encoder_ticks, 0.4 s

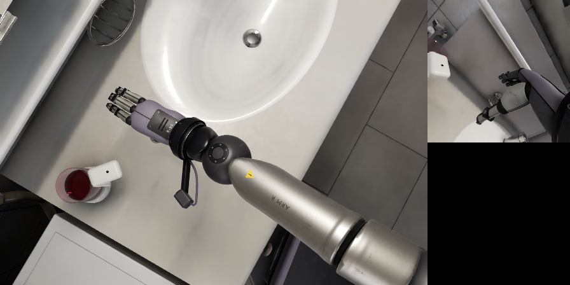R joints 134 -5 -14 73 -77 4 89, 724 -204 203, 43 -8 -90, 89 -11 43, 81, tips 13 -10 103, 18 89 104, 3 90 105, -11 90 102. Torso joints 735. Camera 571 -158 919, 3 -8 -100, -92 -39 1
3567,1985,1891,2877,1171,2097,3059,81,13,-10,103,18,89,104,3,90,105,-11,90,102,735

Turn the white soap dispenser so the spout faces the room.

3436,2018,2172,2636,1295,1754,3135,81,13,-10,103,18,89,104,3,90,105,-11,90,102,735
